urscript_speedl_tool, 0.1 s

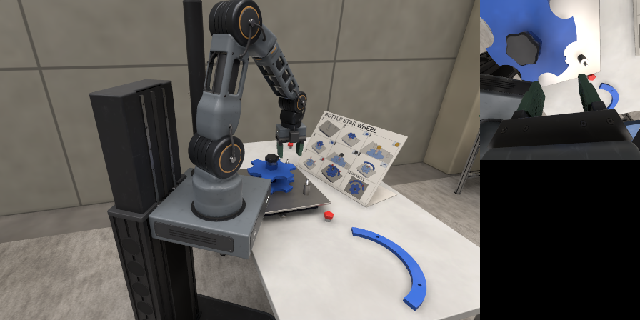R 179 387 891, 3 100 4, 99 -4 14, 59. Base. Camera 607, 0 42 91, 100 0 0

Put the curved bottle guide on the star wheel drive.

speedl(in_tool([-0.195, 0.165, 0.036, 0.11, -0.06, 0.27]), a=5)
rq_move(95)
set_base([0.000, 0.000, 0.00])
